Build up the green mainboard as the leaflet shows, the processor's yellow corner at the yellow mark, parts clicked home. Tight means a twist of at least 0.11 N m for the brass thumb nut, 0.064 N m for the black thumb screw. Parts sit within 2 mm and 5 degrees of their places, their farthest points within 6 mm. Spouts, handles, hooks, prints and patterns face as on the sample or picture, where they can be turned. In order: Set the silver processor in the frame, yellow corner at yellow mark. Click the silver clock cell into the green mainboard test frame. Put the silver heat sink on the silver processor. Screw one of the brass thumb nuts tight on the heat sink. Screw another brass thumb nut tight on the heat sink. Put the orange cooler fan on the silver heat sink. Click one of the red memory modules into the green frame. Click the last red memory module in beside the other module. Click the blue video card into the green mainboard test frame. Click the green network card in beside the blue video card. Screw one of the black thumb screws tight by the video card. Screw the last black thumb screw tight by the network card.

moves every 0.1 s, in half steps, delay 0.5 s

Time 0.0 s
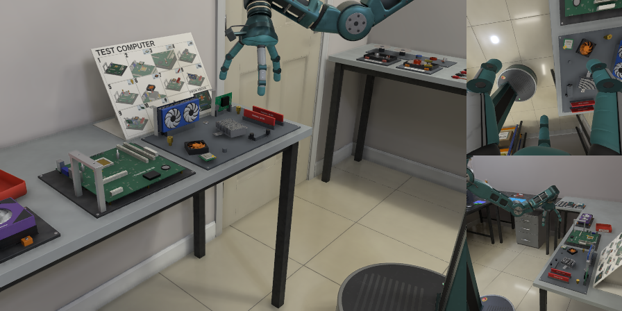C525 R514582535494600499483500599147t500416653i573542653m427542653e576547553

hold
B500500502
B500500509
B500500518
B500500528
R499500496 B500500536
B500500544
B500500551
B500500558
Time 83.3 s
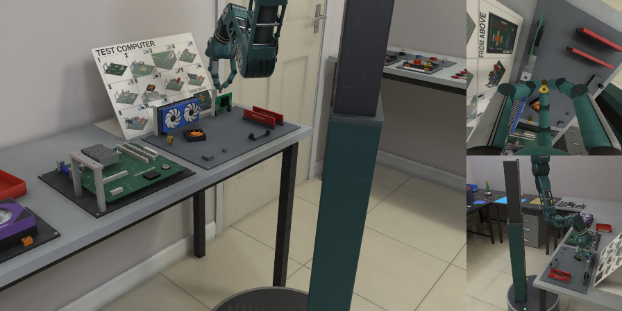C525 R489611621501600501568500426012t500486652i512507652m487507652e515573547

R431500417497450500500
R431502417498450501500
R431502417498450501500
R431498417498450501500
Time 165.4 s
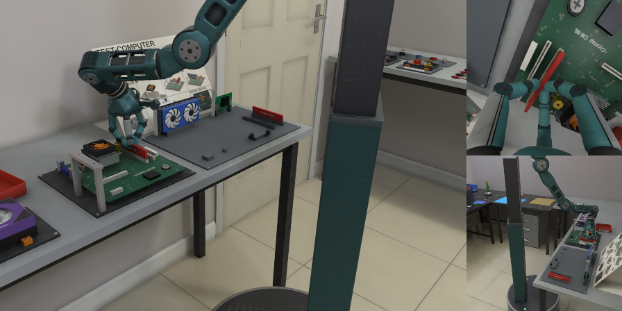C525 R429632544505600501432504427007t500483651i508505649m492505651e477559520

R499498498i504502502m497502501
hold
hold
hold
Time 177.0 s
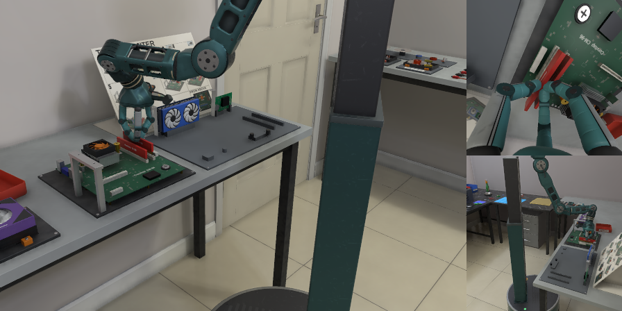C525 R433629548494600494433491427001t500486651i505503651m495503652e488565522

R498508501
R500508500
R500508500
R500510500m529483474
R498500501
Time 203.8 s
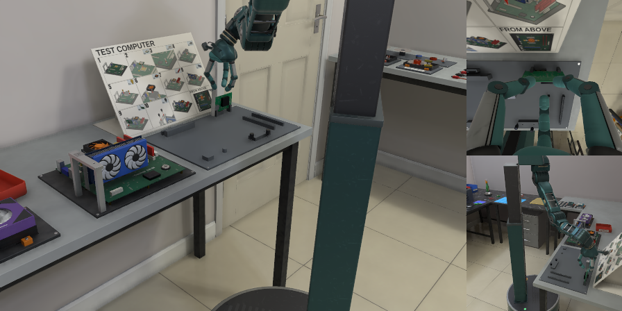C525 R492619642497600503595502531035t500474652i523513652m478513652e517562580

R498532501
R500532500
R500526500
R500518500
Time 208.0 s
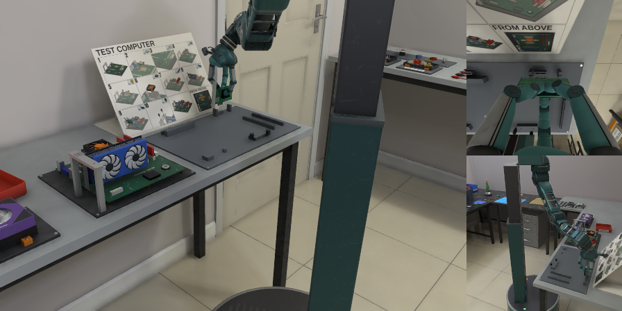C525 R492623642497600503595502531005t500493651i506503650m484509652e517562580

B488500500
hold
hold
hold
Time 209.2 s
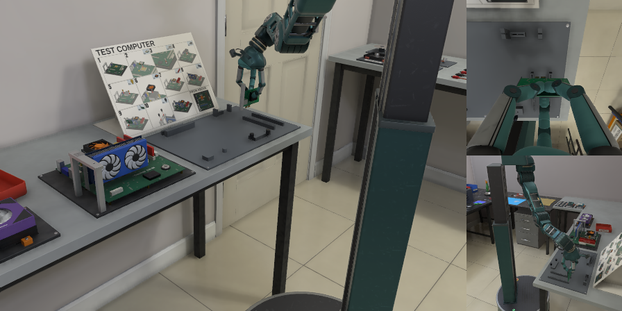C525 R516623636496600503595502531005t500493651i506503650m484509652e541562574

R488468479
R471464453
R458464428
R450470412499500498500
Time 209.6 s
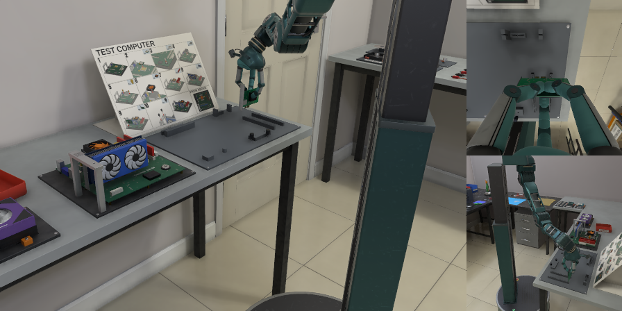C525 R516623636497600503595502531005t500493651i506503650m484509652e541562574

R447478406
R447486406
R447490409
R447490409497500500500
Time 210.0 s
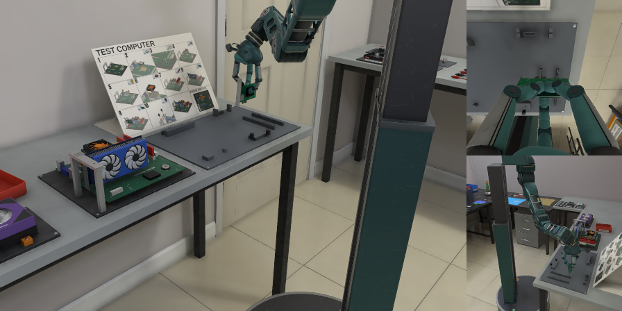C525 R512616629497600503595502531005t500493651i506503650m484509652e540567570

R446490407
R446490407
R446490407499500498500
R446490407
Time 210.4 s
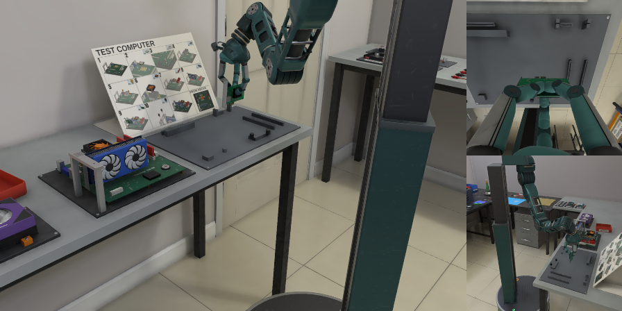C525 R500612609497600503595501530005t500493651i506503650m484509652e535579555

R447490409
R447488409
R447488409497500500500
R446490407
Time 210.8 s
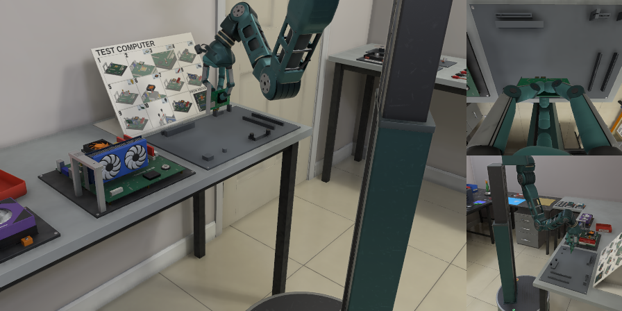C525 R488609588498600503595501530005t500493651i506503650m484509652e531585543

R446490407
R447490406
R447490409
R447490409499498498500
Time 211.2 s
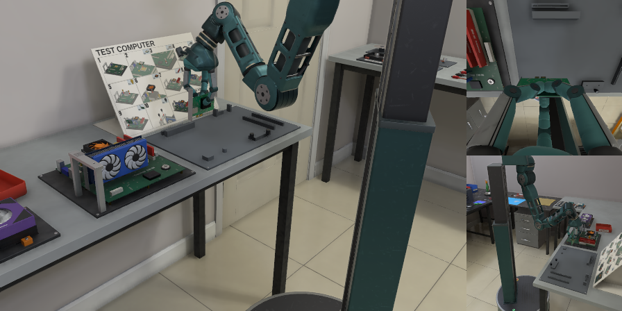C525 R476607568499600502595500530005t500493651i506503650m484509652e528589532

R447488409
R446490407
R446490407
R446490407497500500500
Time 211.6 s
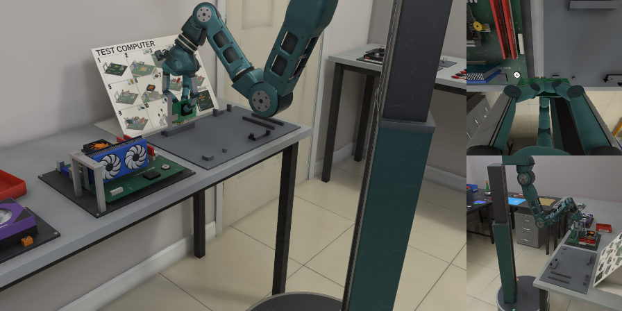C525 R464605547499600502595500530005t500493651i506503650m484509652e524590524

R447492409
R447500409
R448512410
R455534418
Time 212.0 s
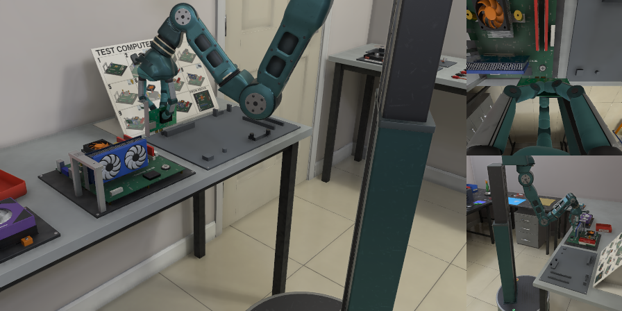C525 R452603526500600502595499531005t500493651i506503650m484509652e518589518

R462554433
R474562457
R486558478
R496546493
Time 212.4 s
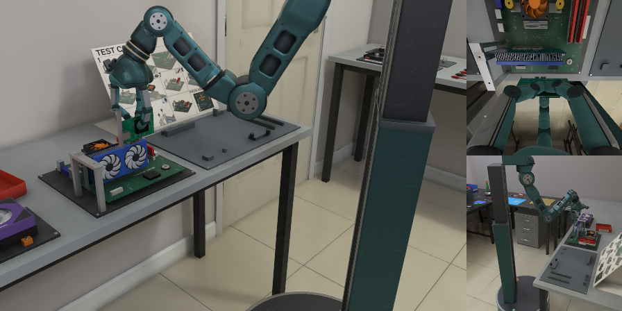C525 R441602506501600501595499531005t500493651i506503650m484509652e509586510

R499534498
R500522500
R500514500
hold
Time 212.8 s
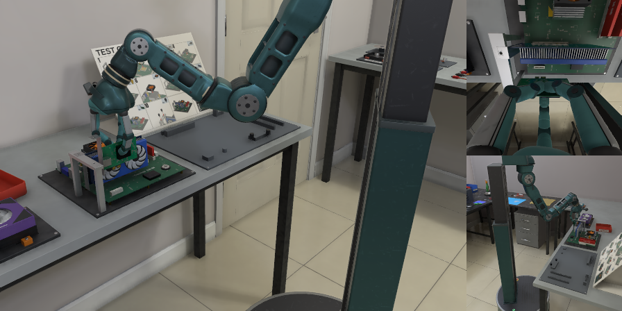C525 R433613493501600501595499531005t500493651i506503650m484509652e508585504

hold
R501500502
hold
hold
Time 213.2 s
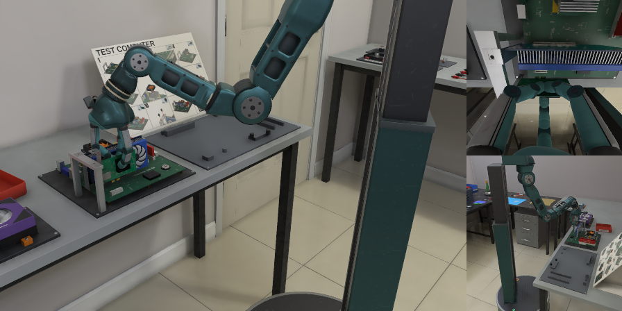C525 R433620492501600500595499531005t500493651i506503650m484509652e510586504

hold
R498500501497500497500
R497500505496500495500
R496504508496500495500
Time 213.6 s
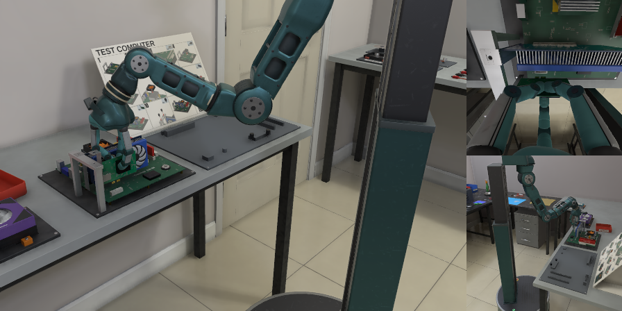C525 R433621492500600500595499531005t500493651i506503650m484509652e511586504

R498506504
R500508500
R500510500
R500510500
R500508500
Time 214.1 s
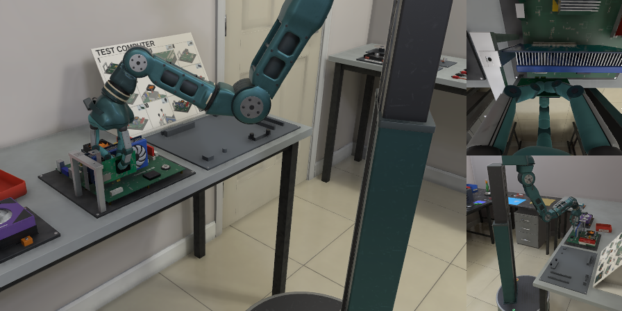C525 R433621493502600499595498531005t500493651i506503650m484509652e510586504

R500508500
R500510500
R500510500
R500510500
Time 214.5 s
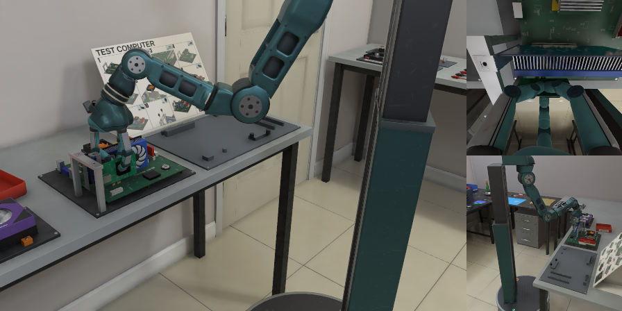C525 R432623493503600498595497531005t500493651i506503650m484509652e510586505

R501508502
R501508502
R500510500
R502510499
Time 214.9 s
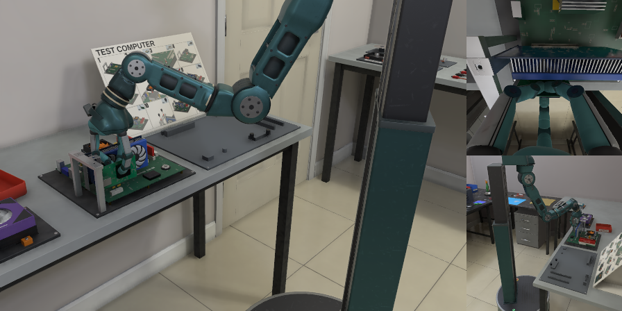C525 R432625493503600498595498531005t500493651i506503650m484509652e510586505

R502508499
hold
R500500500500500500500
hold
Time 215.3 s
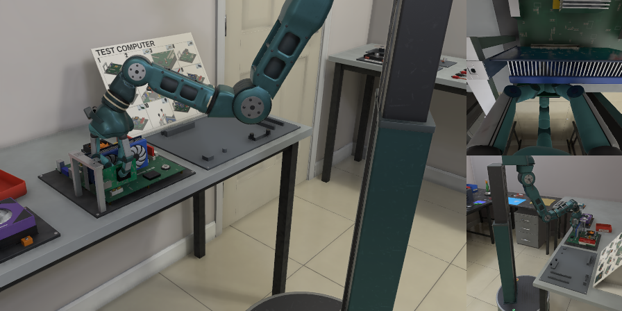C525 R432627493503600498595498531005t500494651i506503650m484509652e511586505

hold
hold
hold
hold
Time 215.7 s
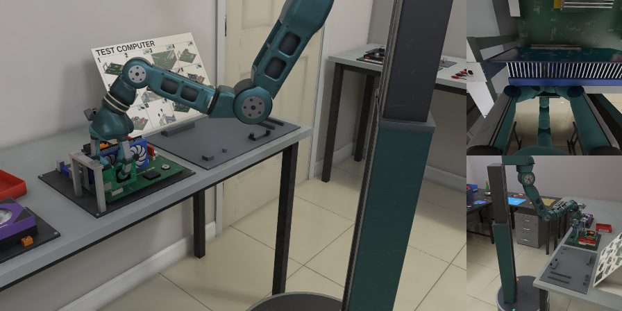C525 R432628493503600498595498531005t500494651i506503650m484509652e511586505

R503504500
R503508500502500499500
R503514500
R501518502
R501520502
R501524502
R503528500
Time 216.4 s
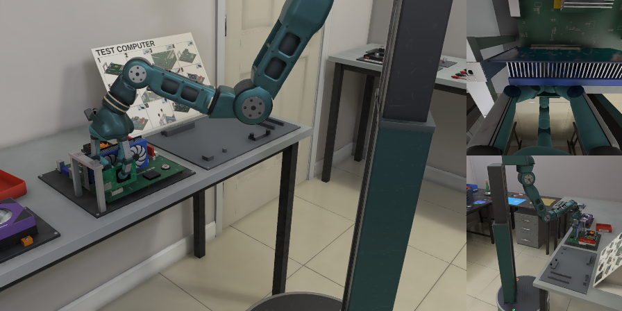C525 R432628493502600498595498531005t500494651i506503650m484509652e511587505

R503530500
R503524500500500497500
R503516500
R503508500
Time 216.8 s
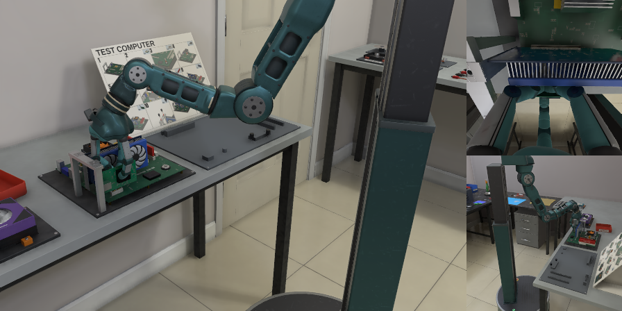C525 R432628493502600498595498531004t500494651i506503650m484509652e511586505

R503502500
R503502500
hold
hold
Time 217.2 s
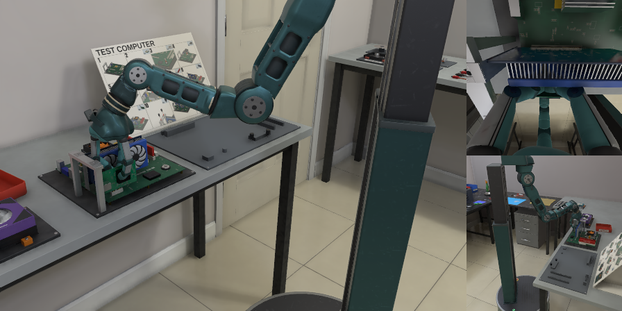C525 R432628493502600498595499531004t500494651i506503650m484509652e511586505

Rt500520487i476486481m530483480
Rt500508494i488493491m520489490
Rt500494500i503502500m506496498
Rt500490501i509505502m501499500
Rt500489502i510506503m502499500
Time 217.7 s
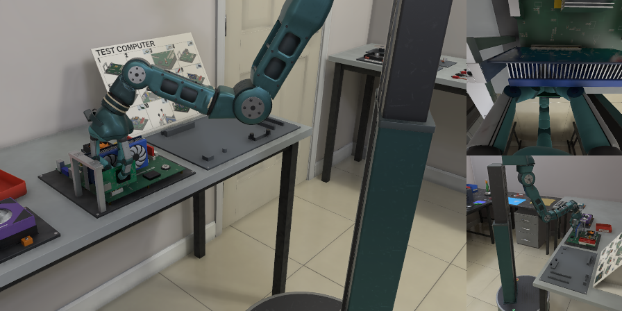C525 R432628493503600498595498531005t500493651i506503650m484509652e511587505

Rt500490502i510506503
R501502502i509505503
R501500502i507504502m502499500
R500498500t500498501m502499500
Rt500499501
Rt500500501i501500501m502499500
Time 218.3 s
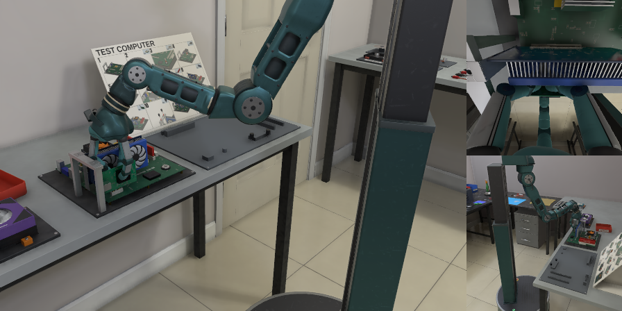C525 R432628493503600498595498531015t500484652i511507651m483510653e511587504

Rt500501500i499500500
Ri497498500
R500490503t500502499i496498499m502499499
R501472504
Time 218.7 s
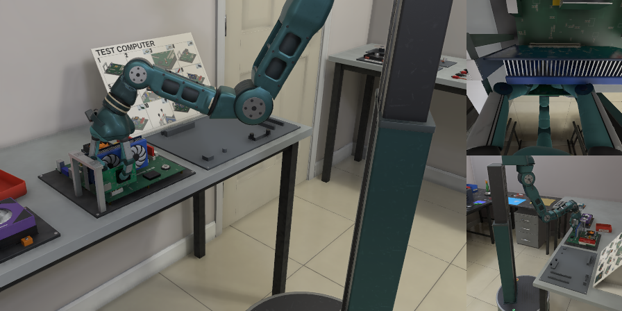C525 R433628493503600498595497531023t500480653i519511653m484509653e512587504

R517462520500502506500i498499499
R546462545499506511500t500501500
R570474564500508513500m500500499
R576488572500508516500m499500500
R576500575503508516500
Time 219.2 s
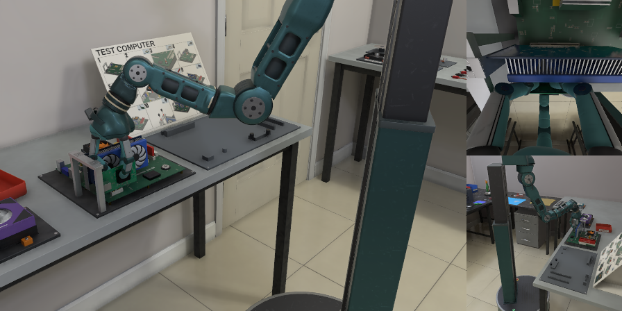C525 R433626493503600498595497531021t500481653i517510653m484509653e511587504

R576506575503508513500
R576510575505508512500
R576510575506508510500
R576510575508510506500
